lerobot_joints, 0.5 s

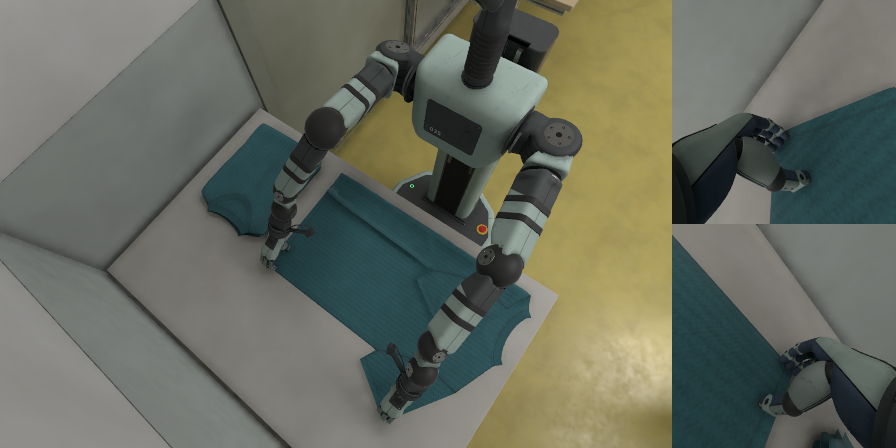R joints 112 -6 -18 86 -17 12 7, 610 -241 14, 1 2 -100, 100 0 1, 49, tips 12 9 104, 18 70 105, 3 71 105, -11 71 102. L joints 89 14 40 33 23 -15 -42, 722 252 14, 0 0 -100, -100 0 0, 49, tips 13 -8 104, 18 -70 105, 3 -70 105, -10 -71 102. Torso joints 717. Base. Camera 691 206 1154, -22 -31 -93, -62 78 -11
{"right_j1.pos": 111.6, "right_j2.pos": -5.8, "right_j3.pos": -18.3, "right_j4.pos": 86.3, "right_j5.pos": -17.3, "right_j6.pos": 12.4, "right_j7.pos": 7.2, "right_grip.pos": 61, "right_thumb_x.pos": 12.1, "right_thumb_y.pos": 8.6, "right_thumb_z.pos": 104.1, "right_index_x.pos": 17.7, "right_index_y.pos": 70.3, "right_index_z.pos": 105.2, "right_middle_x.pos": 3.2, "right_middle_y.pos": 70.6, "right_middle_z.pos": 105.1, "right_ring_x.pos": -10.8, "right_ring_y.pos": 70.9, "right_ring_z.pos": 102.3, "left_j1.pos": 88.7, "left_j2.pos": 13.8, "left_j3.pos": 39.5, "left_j4.pos": 33.3, "left_j5.pos": 23.3, "left_j6.pos": -14.8, "left_j7.pos": -42.1, "left_grip.pos": 61, "left_thumb_x.pos": 12.8, "left_thumb_y.pos": -8.4, "left_thumb_z.pos": 104.4, "left_index_x.pos": 17.5, "left_index_y.pos": -70.1, "left_index_z.pos": 105.4, "left_middle_x.pos": 3.1, "left_middle_y.pos": -70.2, "left_middle_z.pos": 105.3, "left_ring_x.pos": -10.4, "left_ring_y.pos": -70.7, "left_ring_z.pos": 102.3, "t1.pos": 716.9, "forward.pos": 0.0, "left.pos": 0.0, "turn_left.pos": 0.0}

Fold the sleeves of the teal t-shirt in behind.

{"right_j1.pos": 110.5, "right_j2.pos": -5.5, "right_j3.pos": -18.2, "right_j4.pos": 85.1, "right_j5.pos": -17.1, "right_j6.pos": 12.2, "right_j7.pos": 7.3, "right_grip.pos": 63, "right_thumb_x.pos": 13.2, "right_thumb_y.pos": 7.4, "right_thumb_z.pos": 105.0, "right_index_x.pos": 17.7, "right_index_y.pos": 70.5, "right_index_z.pos": 105.2, "right_middle_x.pos": 3.2, "right_middle_y.pos": 70.7, "right_middle_z.pos": 105.1, "right_ring_x.pos": -10.7, "right_ring_y.pos": 71.0, "right_ring_z.pos": 102.4, "left_j1.pos": 86.8, "left_j2.pos": 12.5, "left_j3.pos": 39.0, "left_j4.pos": 29.7, "left_j5.pos": 22.8, "left_j6.pos": -16.5, "left_j7.pos": -42.0, "left_grip.pos": 62, "left_thumb_x.pos": 13.1, "left_thumb_y.pos": -8.7, "left_thumb_z.pos": 104.4, "left_index_x.pos": 17.5, "left_index_y.pos": -70.8, "left_index_z.pos": 105.4, "left_middle_x.pos": 4.1, "left_middle_y.pos": -71.1, "left_middle_z.pos": 105.1, "left_ring_x.pos": -10.4, "left_ring_y.pos": -70.4, "left_ring_z.pos": 102.3, "t1.pos": 716.4, "forward.pos": -0.1, "left.pos": 0.0, "turn_left.pos": 0.0}
